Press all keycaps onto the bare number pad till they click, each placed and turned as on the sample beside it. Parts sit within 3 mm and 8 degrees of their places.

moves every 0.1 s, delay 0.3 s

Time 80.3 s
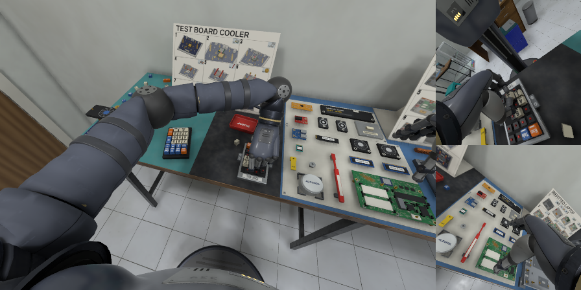C551 R606573306500600500533500594096t515488623i521606624m504606625r487607622l472604602e638547215 L529610324500600500528500596004t518467607i519441609m507456565r490458558l478459552e464559329

hold
L500502500500499501500
L500504500500498501500
L500505500
L500505501
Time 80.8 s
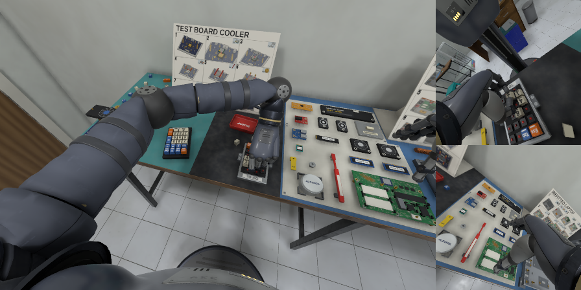C551 R606573306500600500533500594096t515488623i521606624m504606625r487607622l472604602e638547215 L529610324501600500528500596004t518467607i519441609m507456565r490458558l478459552e464559329

hold
L500502500t499498499i500504498r500499500
Lt500499499i500501499r500499500
Lt500501500i500499500r500501500
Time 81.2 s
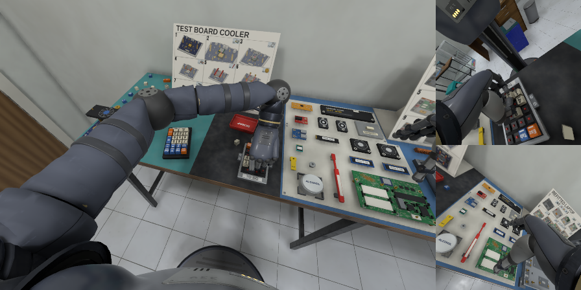C551 R606573306500600500533500594096t515488623i521606624m504606625r487607622l472604602e638547215 L529612324500600500526500597004t518467607i519441609m507456565r490458558l478459552e464560328

Lt500503500i500498500r500501500
Li500498500
Lt500501500i500497500m500500502r500500501l500501501
L500499500t500502500i500495500m500501505r500502503l501502503
